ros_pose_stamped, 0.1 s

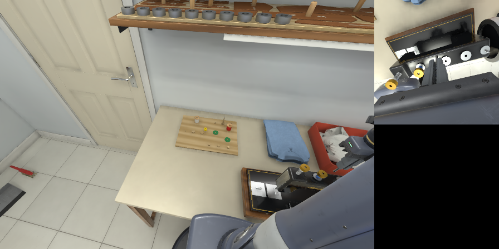R 353 -287 298, 0 0 -100, 4 -100 0, 5. Base. Camera 18 168 766, 65 13 -74, 20 -98 0
pose: {position: {x: 0.3535, y: -0.2867, z: 0.2985}, orientation: {x: -1.000, y: -0.020, z: 0.000, w: 0.001}}
gripper: {position: 0.0047}
base: {forward: 0.0000, left: 0.0000, turn_left: 0.000}

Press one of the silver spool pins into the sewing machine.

pose: {position: {x: 0.3333, y: -0.3022, z: 0.3002}, orientation: {x: -1.000, y: -0.020, z: 0.002, w: -0.001}}
gripper: {position: 0.0002}
